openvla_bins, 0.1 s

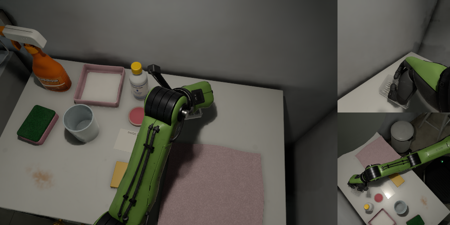R 55 -49 742, -17 3 98, 95 -26 18, 7, tips 17 31 107, 18 63 108, 7 43 74, -10 40 66. Camera 677, -1 -45 -89

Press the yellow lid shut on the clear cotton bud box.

133 126 114 127 133 116 86 127 124 133 127 135 136 128 128 128 128 128 128
